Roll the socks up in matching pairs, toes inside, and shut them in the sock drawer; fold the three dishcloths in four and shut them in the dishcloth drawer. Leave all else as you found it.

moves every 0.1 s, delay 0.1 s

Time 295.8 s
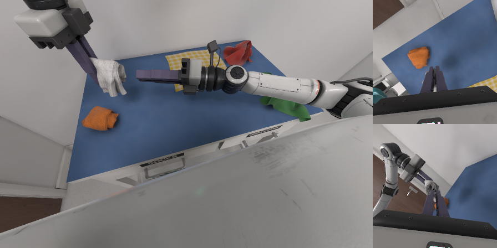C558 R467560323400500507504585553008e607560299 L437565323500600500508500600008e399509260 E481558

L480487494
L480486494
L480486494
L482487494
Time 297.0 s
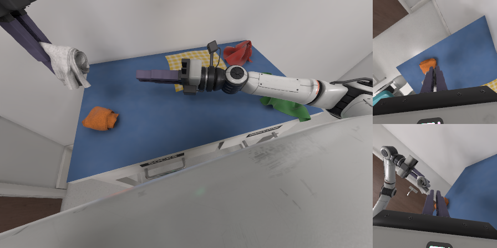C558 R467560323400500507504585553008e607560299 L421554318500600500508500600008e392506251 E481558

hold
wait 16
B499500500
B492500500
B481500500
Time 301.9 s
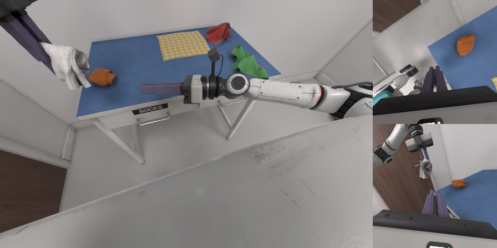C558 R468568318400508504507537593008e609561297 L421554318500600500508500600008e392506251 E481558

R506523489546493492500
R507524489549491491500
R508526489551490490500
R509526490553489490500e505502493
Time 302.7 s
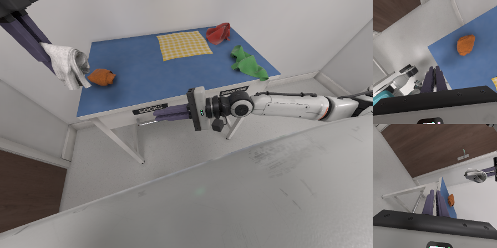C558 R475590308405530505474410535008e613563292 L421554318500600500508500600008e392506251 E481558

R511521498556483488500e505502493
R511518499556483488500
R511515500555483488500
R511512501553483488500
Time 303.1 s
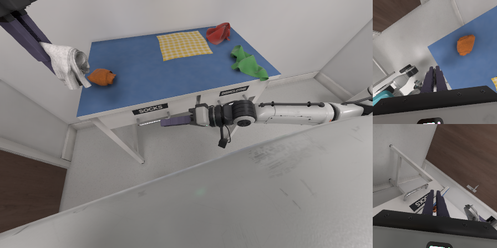C558 R480599307408538511461419457008e616563288 L421554318500600500508500600008e392506251 E481558

R510509502550483488500e505499494
R509507502548484488500e504500494
R508504502546485488500e504500495
R507502503542486488500e504500495
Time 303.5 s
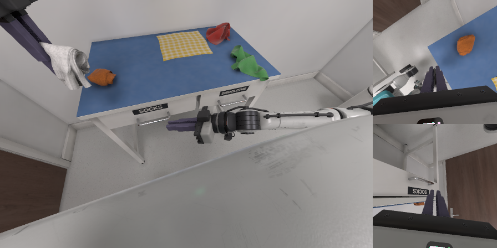C558 R485604308412542521474494404008e618563286 L421554318500600500508500600008e392506251 E481558

R506500503538487490500
R505499502535488491500
R504498501531490491500
R503497501527492492500
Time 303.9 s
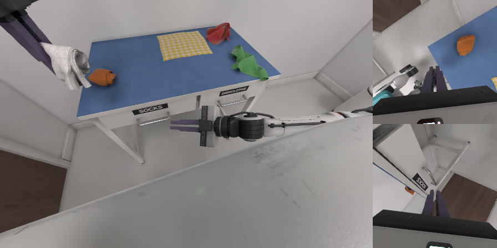C558 R488605309413541528498554416008e620562284 L421554318500600500508500600008e392506251 E481558

R502497501523493494500
R502498500518494496500
R502498500512496497500
R501498501508498498500
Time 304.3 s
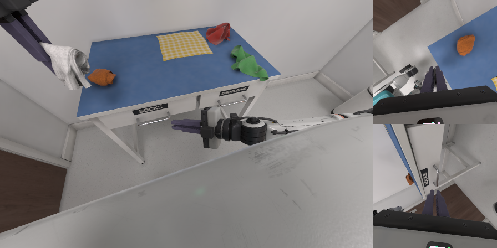C558 R489604309414538533511578439008e621562283 L421554318500600500508500600008e392506251 E481558

R500499501504499499500
R500500500
hold
hold
hold
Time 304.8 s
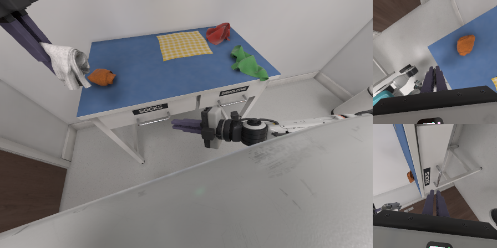C558 R489603309413537534515584448008e621562283 L421554318500600500508500600008e392506251 E481558

hold
R492507505500500500508
R484514510500500500516
R480518513
R479520515500500499523
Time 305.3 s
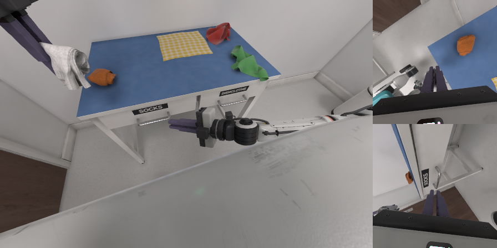C558 R484607312413537534515584448008e617566285 L421554318500600500508500600008e392506251 E481558

R479518514
R481515512
R485512509
R488508507
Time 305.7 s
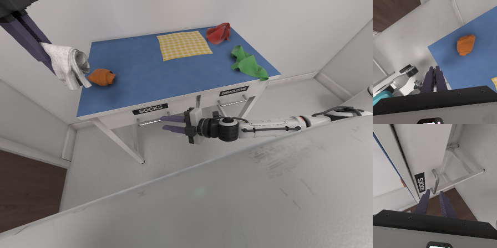C558 R475615318414537534516584448031e608573289 L421554318500600500508500600008e392506251 E481558

R489506506
R490506505
R493504504
R495502502
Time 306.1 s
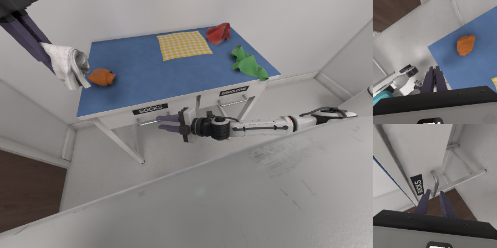C558 R471618321414537534516584448031e603577291 L421554318500600500508500600008e392506251 E481558

R497502501
hold
hold
hold
R496501502
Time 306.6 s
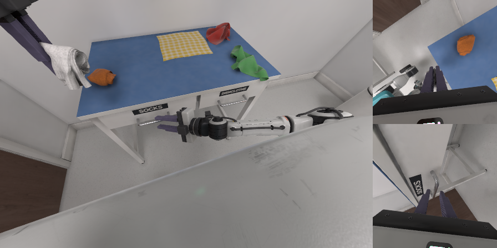C558 R470618321414537534516584448031e601578292 L421554318500600500508500600008e392506251 E481558

R492504503500500500497
R490505504
R489505504
R490505504
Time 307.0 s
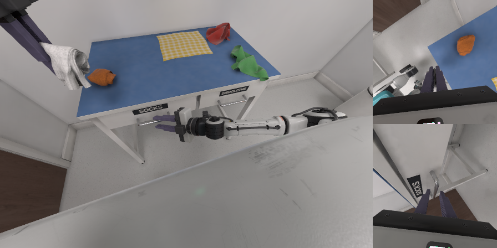C558 R467620322414537534516584448031e598579293 L421554318500600500508500600008e392506251 E481558

R493504503
hold
hold
R500499500500500500471
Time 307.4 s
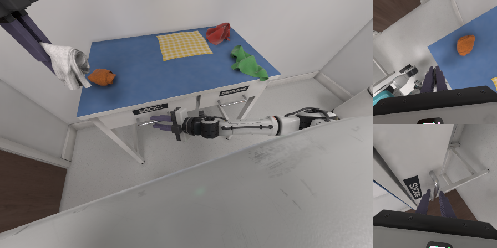C558 R463621324414537534516584448028e595580294 L421554318500600500508500600008e392506251 E481558

hold
hold
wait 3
R500500497
R501500495
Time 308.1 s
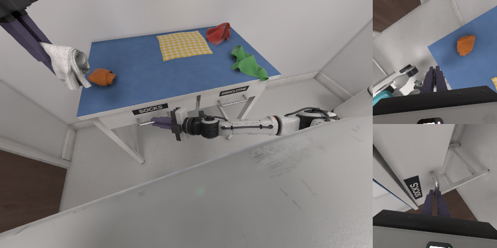C558 R463621324414537534516584448012e595580294 L421554318500600500508500600008e392506251 E481558

R502500493
R502500492
R502500493
R501500494
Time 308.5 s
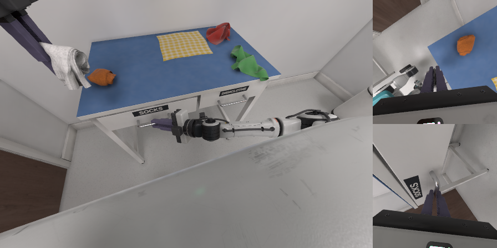C558 R464621321414537534516584448012e596581293 L421554318500600500508500600008e392506251 E481558

hold
hold
hold
R501500495
R503500490
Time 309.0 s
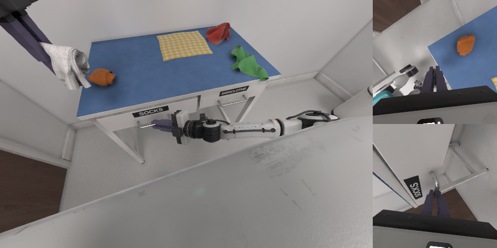C558 R465621320414537534516584448012e596581292 L421554318500600500508500600008e392506251 E481558

R504500487
R504500486
R504500485
R504500484
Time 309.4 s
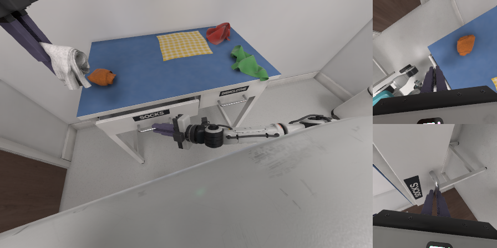C558 R466621314414537534516584448012e598583289 L421554318500600500508500600008e392506251 E481558

R504500484
R505500483499500500500
R505500483
R504500484
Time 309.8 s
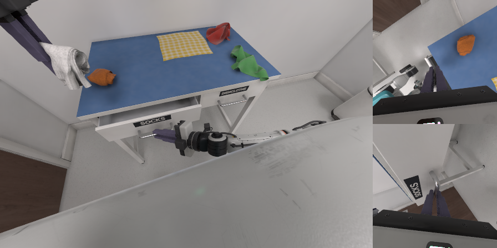C558 R468621308414537534516584448012e601585285 L421554318500600500508500600008e392506251 E481558

R504500485
R504500484
R504500483499499501500
R505500483499498501500
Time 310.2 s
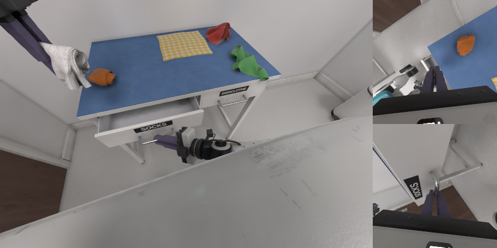C558 R470621301414537534516584448012e603586281 L421554318500600500508500600008e392506251 E481558

R505500482499497502500
R505500481499496503500
R505500481499496503500
R505500481498496503500
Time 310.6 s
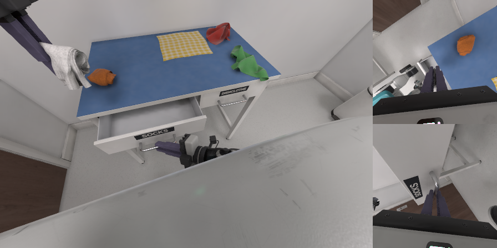C558 R472621293413536533516584448012e606587276 L421554318500600500508500600008e392506251 E481558

R504500482498495503500
R504500483499495503500
R504500483499496503500
R504500484498496502500
